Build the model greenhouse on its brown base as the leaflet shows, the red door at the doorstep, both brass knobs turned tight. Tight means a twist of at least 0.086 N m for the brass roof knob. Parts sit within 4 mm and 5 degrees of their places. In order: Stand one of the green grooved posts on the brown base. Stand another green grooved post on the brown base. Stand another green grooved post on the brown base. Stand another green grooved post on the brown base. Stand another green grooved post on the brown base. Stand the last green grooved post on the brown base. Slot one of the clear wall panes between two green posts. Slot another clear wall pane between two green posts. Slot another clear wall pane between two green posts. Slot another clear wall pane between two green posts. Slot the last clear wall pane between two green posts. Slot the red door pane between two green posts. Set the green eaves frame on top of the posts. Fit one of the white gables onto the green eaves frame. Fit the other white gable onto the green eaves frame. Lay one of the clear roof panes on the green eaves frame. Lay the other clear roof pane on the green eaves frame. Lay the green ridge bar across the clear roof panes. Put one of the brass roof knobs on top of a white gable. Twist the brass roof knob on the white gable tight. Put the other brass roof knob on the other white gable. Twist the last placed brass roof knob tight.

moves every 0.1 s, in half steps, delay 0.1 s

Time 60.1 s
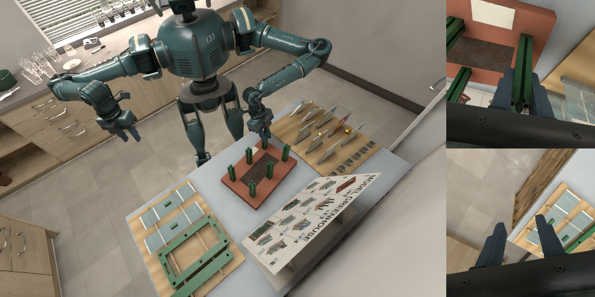C554 R393640367500600499600500491041e332604409 L520685390525593475570500571019e572618438

hold
hold
L500500500
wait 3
L500500500500500500514
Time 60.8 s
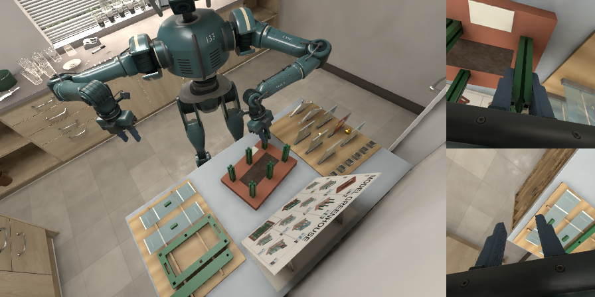C554 R392640367500600499600500491041e332604409 L520686390525594475570500571019e572619438

hold
hold
hold
hold
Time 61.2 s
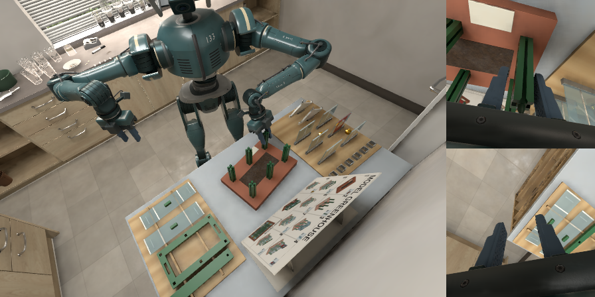C554 R392640367500600499600500491041e332604409 L520686390525594475570500571033e572619438

L500484500
L500464500
L500442500
L500430500
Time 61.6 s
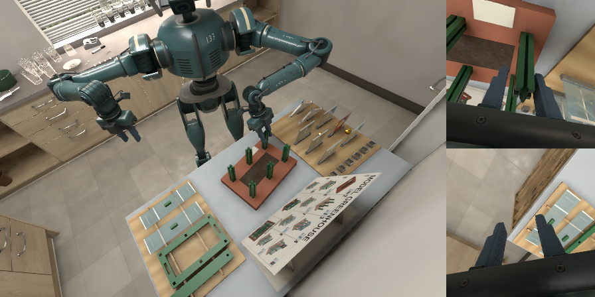C554 R393640367500600499600500491041e332604409 L521681390525594475570500571033e572617438

L508436497500506502500
L520450494502516502500
L539468488506532503500
L559482485509548505500e536482567
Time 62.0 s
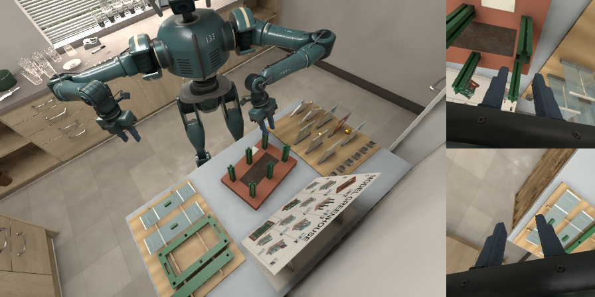C554 R392640367500600499600500491041e332604409 L523669390522594474576501566033e575612442

L575492481511560507500e537488577
L581498481513564507492e528494570
L584502478514568505500e519498553
L586504478514570503500e511498535
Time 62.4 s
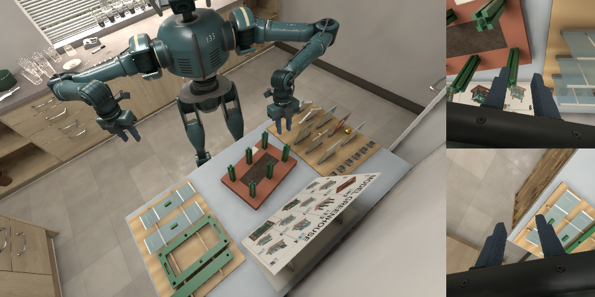C554 R393640367500600499600500491041e332604409 L541668385505597477597501523025e582609458

L589506480514572501500e506500518
L591508482514574499500e502500502
L591508482514574497500
L591506482514572495500
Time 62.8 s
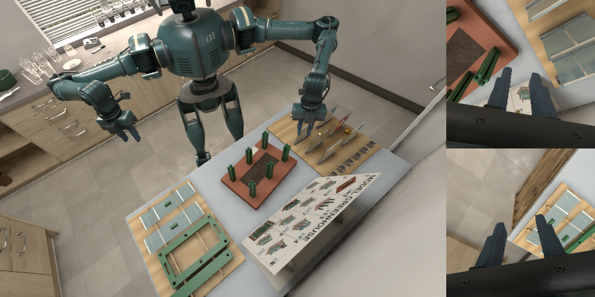C554 R392640367500600499600500491041e332604409 L560669381495599487596501472025e582609460

L591510482511570493500
L589514482511568491500
L581522483509562491500
L571528484507556491500
